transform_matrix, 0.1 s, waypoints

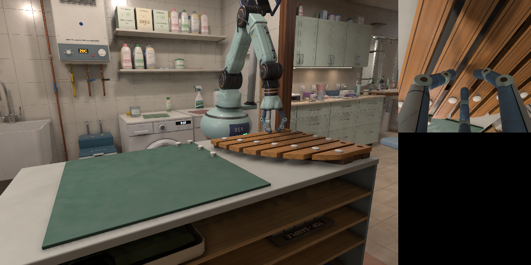R 449 -91 81, 7 0 -100, 100 0 7, 39, tips 0 -28 147, 24 14 146, -23 14 146. Base. Camera 1191 -820 294, -88 43 -21, 45 89 -3
matrix: -0.002 0.998 0.070 0.449 1.000 0.002 0.002 -0.091 0.001 0.070 -0.998 0.081; gripper: 0.039; thumb: 0.000 -0.028 0.147; index: 0.024 0.014 0.146; middle: -0.023 0.014 0.146
base: 0.000 0.000 0.000

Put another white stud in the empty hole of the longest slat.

matrix: 0.001 0.997 0.083 0.408 1.000 -0.001 -0.002 -0.154 -0.002 0.083 -0.997 0.081; index: 0.023 0.013 0.146; middle: -0.024 0.014 0.146
